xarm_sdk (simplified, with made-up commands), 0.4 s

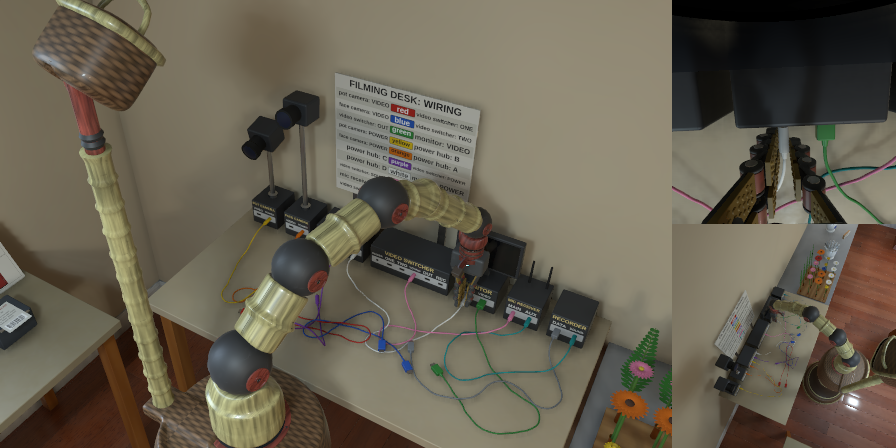R 729 -219 915, 0 0 -100, 0 -100 0, 11. Base. Camera -595 -626 2271, 66 41 -63, 52 -85 -1
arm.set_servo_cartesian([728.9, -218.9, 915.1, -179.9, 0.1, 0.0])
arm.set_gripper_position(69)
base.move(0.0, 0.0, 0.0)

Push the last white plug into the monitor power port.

arm.set_servo_cartesian([738.6, -218.6, 916.2, -179.9, 0.2, 0.2])
arm.set_gripper_position(0)
base.move(-0.1, 0.0, 0.0)
